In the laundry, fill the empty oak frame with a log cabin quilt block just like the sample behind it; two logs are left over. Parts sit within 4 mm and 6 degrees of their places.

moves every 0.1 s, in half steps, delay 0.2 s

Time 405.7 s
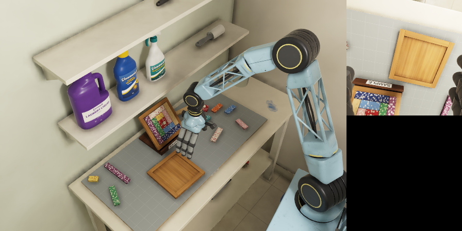C545 R516811513500600500444500417152t500408676i530590678m500590678r470590678e590662474

hold
R489500490t500503500i500497500m500497500r500497500
R469500473500502500500t500507500i500493500m500493500r500493500
R442502452502504501500t500510500i500490500m500490500r500490500
R417504431502506501500t500511499i500489499m500489499r500489499
R406506421500506500500t500509499i500490499m500490499r500490499
R404510419500506500500t500508500i500490500m500490500r500490500
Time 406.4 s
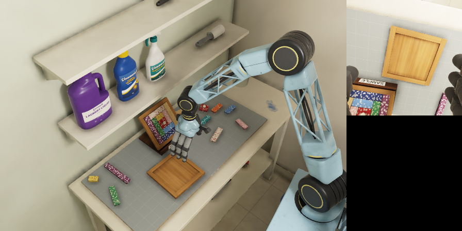C545 R507811506500600500442500418142t500416676i530581679m500581679r470581679e586663472

R406512421500506500500t500507500i500490500m500490500r500490500
R406514421499506502500t500506500i500489500m500489500r500489500
R406518421499506502500t500507500i500488500m500488500r500488500
R407522422499506502500t500507499i500488500m500488500r500488500
R421520433t500508499i500488500m500488500r500488500
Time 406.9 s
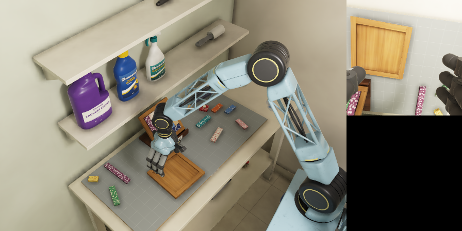C545 R482814484500600500437500422115t500427676i530565678m500565678r470565678e569668467

R443516450499502502500t500509500i500488500m500488500r500488500
R467508473499502502500t500509500i500488500m500488500r500488500
R487502489t500510500i500488500m500488500r500488500
Rt500511500i500488500m500488500r500488500
Rt500511500i500488500m500488500r500488500
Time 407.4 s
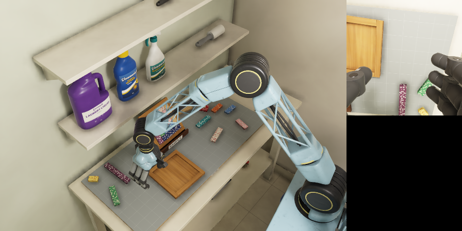C545 R466818471500600500435500424087t500438676i530548678m500548678r470548678e555675463

R501500503500500500500t500510500i500489500m500489500r500489500
Rt500511500i500495500m500495500r500495500
Rt500511500i500496500m500496500r500496500
Rt500512500i500498500m500498500r500498500 B501500500
Rt500512500 B510500500
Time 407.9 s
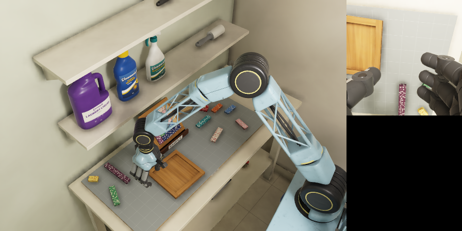C545 R466819471500600500435500424056t500454676i530534678m500534678r470534678e555675463

R500500500t500503500i500497500m500497500r500497500 B524500500
Rt500508498i500494499m500494499r500494499 B537500500
Rt500502500i500499500m500499500r500499500 B540500499
Rt500503500 B533500499
Rt500502501i500503501m500503501r500503501 B517500500
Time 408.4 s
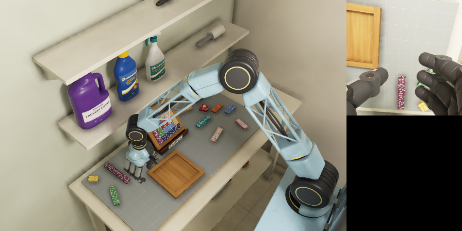C545 R456819477500600500435500424042t500464675i530529678m500529678r470529678e547675468

Ri500502500m500502500r500502500
Rt500501500
hold
hold
hold
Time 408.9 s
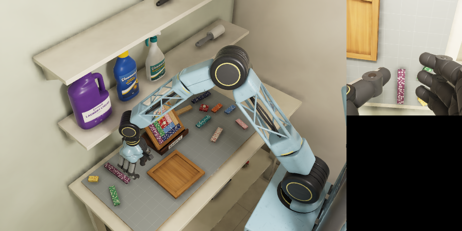C545 R451818481500600500435500424042t500466676i530531678m500531678r470531678e540675473

hold
R500502500
R500512500e500510500
R500524500e500524500
R500536500e500538500
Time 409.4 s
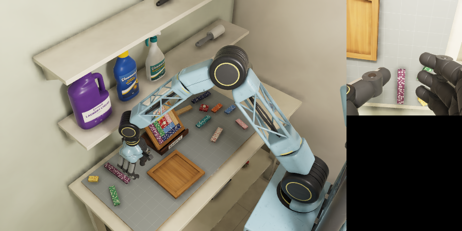C545 R451820481500600500435500424042t500466676i530531678m500531678r470531678e540676473

R500546500e497544501
R502550501e496546501
R502548501e497544501
R500544500e500542500
R500540500e500542500
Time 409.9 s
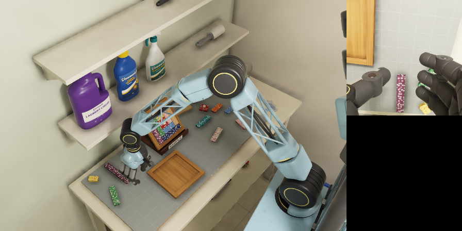C545 R451832481500600500435500424042t500466676i530531678m500531678r470531678e539688473

R500538500e502540501
R500538500e502540501
R502540501e500540500
R500540500e500540500
R500540500e501540498
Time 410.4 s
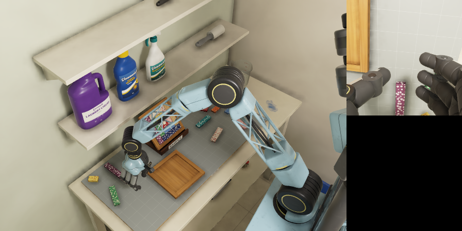C545 R451843481500600500435500424042t500466676i530531678m500531678r470531678e539699473

R500538500e501540498
R500532500e504538499
R500520500e507528498
hold
R500500500
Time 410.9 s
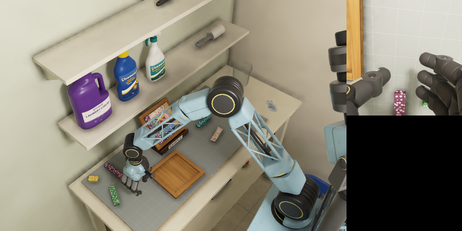C545 R451852481500600500435500424042t500466676i530531678m500531678r470531678e540707473

hold
hold
hold
hold
Re506504521
Re509510537
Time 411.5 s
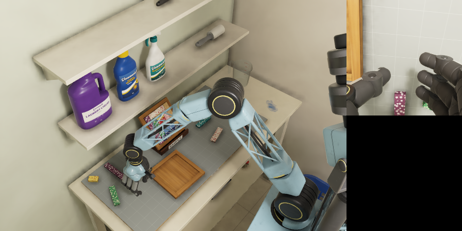C545 R451852481500600500435500424042t500466676i530531678m500531678r470531678e540709473

Re512512542
Re512514540
Re512514542
Re510516541
Re510518541
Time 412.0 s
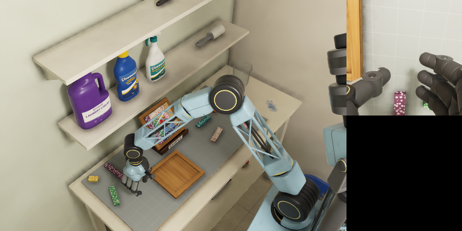C545 R451852481500600500435500424042t500466676i530531678m500531678r470531678e543712483

Re511520544
Re511522544
Re511522544
Re511526544
Re511526544
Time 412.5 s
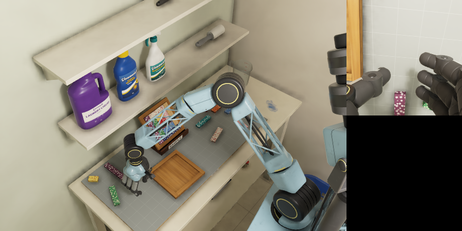C545 R451852481500600500435500424042t500466676i530531678m500531678r470531678e545716492

R502502501e509530545
Re509532545
Re509536545
Re509538545
Re509540545
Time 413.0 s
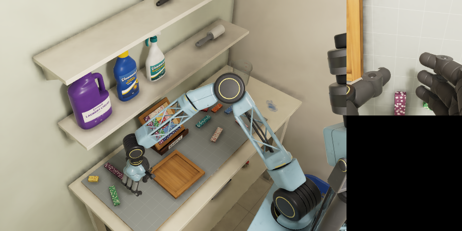C545 R451852481500600500435500424042t500466676i530531678m500531678r470531678e548723504

Re507542542
Re507544542
Re507548542
Re506550542
Re504552539
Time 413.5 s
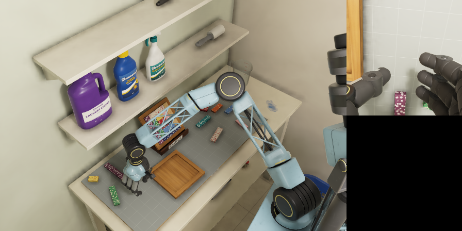C545 R451852481500600500435500424042t500466676i530531678m500531678r470531678e551734515

Re504556539
Re505558537
Re504560535
Re502564534
Re500566532
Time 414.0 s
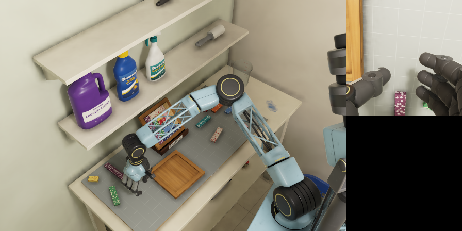C545 R451852481500600500435500424042t500466676i530531678m500531678r470531678e553751528

Re500564527
R501502498e498568525
Re495570522
Re496572520
Re496574518
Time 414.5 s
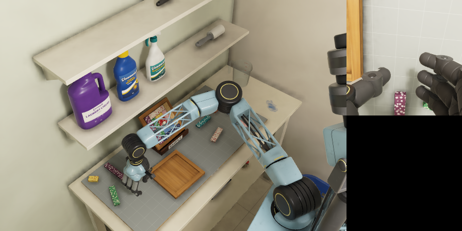C545 R451852481500600500435500424042t500466676i530531678m500531678r470531678e553766534

Re494572513
R500502500e494550506
Re496518501
hold
hold
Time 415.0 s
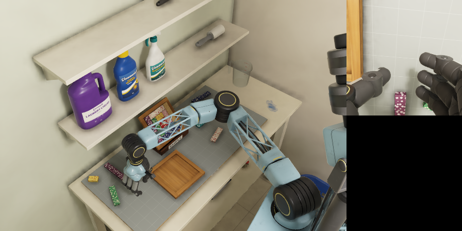C545 R451852481500600500435500424042t500466676i530531678m500531678r470531678e552784538

R479500519502500501500e491500495
R458500539506500506500e489500494
R437500560522500522500e499488497
R425504570536500537500e506480500
R415516576533500536500e497492497
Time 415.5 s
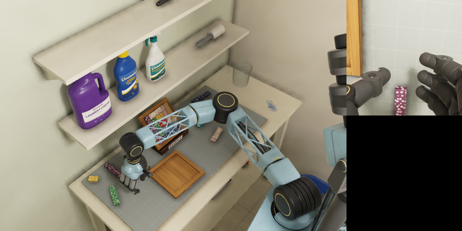C545 R446852485498600502435500424042t500466676i530531678m500531678r470531678e550784538

R414532577520498523500e485510493
R431540564511498512500e483526494
R455536542
R479522520
hold
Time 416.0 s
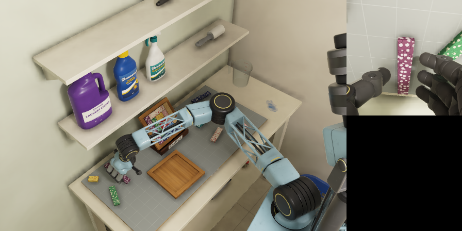C545 R426858504477595523435502424042t500466676i530531678m500531678r470531678e547784536

hold
hold
R500506500490500491500
R500512500483500482500
R498516499478500478500e469526484
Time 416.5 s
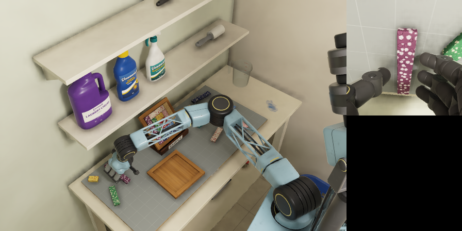C545 R423861507476594523435502424042t500466676i530531678m500531678r470531678e545786535

R498516499478500476500e468530481
R497516501478500476500e465528478
R497516501481500479500t500502500i500499500m500499500r500499500e465522478
R497518501489500488500e479520487
R500518500t500507498i500497499m500497499r500497499
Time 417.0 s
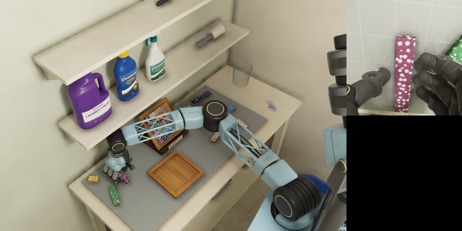C545 R423865506495600505436501424042t500466676i530531678m500531678r470531678e539792531

R502512501t500502500i500498500m500498500r500498500
Rt500505499i500498500m500498500r500498500
R499504502500500500500t500507499i500496500m500496500r500497500
Rt500508498i500495499r500496499
Rt500508498i500495499m500495499r500496499
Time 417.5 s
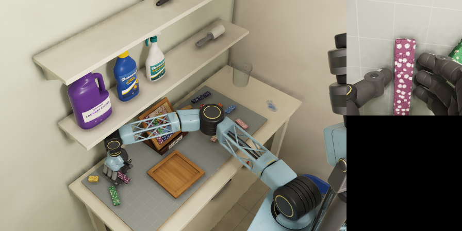C545 R423867506500600500436500423036t500470675i530530677m500529678r470529678e536795530

R501502503t500511497i500492499m500492499r500493499
R503500503t500510497i500493499m500492498r500494499
Rt500510497i500492499m500492499r500493499
Rt500510497m500493499r500492499
hold
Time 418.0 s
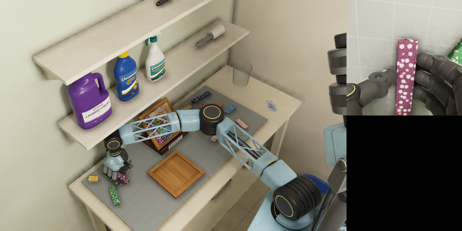C545 R423868506500600500436500423024t500478674i530526677m500526677r470525677e536795530

R499500502t500511496i500492498
Rm500493498r500493498
R500498500t500512496
R500486500
R504476499
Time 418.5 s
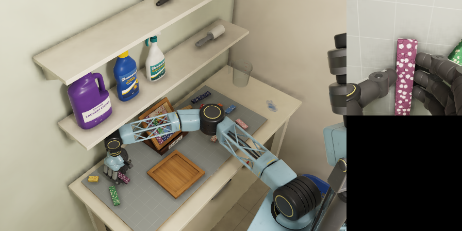C545 R423867507500600500436500423023t500477674i530524677m500524678r470524678e536795530

R525476500
R552486500500504500500e547496532
R576492499500520500500e561496540
R586498494501538498500
R583498491501556498500e562452530
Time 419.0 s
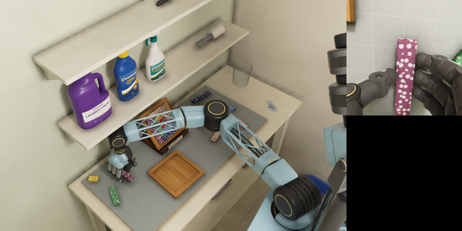C545 R430863507500600500433500425023t500477674i530524677m500524678r470524678e541792533

R575494490501566498500e554444522
R572486492501572498500e555452520
R571480494501574498500e555460518
R572464498501574498500e558456516
R571456500501572498500e559450513
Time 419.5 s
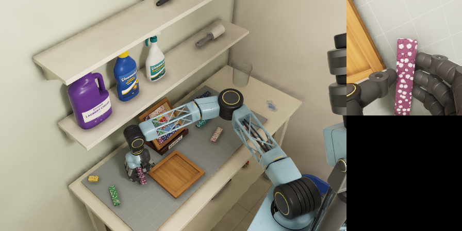C545 R453860504501600502402501479023t500477674i530524677m500524678r470524678e561780542

R571470508501574498500e563458514
R570490516502574501500e565470514
R567506526502574501500e565478514
R565514532500572500500e563480512
R553518532500558500500e551490510
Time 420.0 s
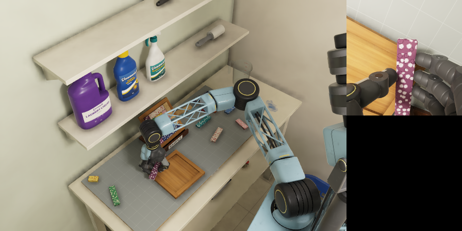C545 R472855508502600503411500546023t500477674i530524677m500524678r470524678e578770546

R537516529500540500500
R518510516501520498500
hold
hold
hold
